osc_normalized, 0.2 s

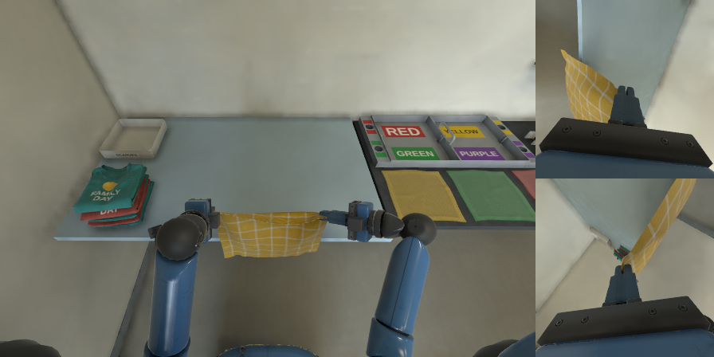R 472 -162 211, 42 80 -42, -70 0 -71, 2. L 466 159 243, 71 0 -71, 71 0 71, 2. Base. Head 0 50. Camera 108 0 807, 64 0 -77, 0 -100 0

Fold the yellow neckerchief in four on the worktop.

[0.000, 0.000, 0.000, 0.000, 0.000, 0.000, 0.91, 0.000, 0.000, 0.000, 0.000, 0.000, 0.000, 1.00, 0.000, 0.000, 0.000, 0.000, 0.000]
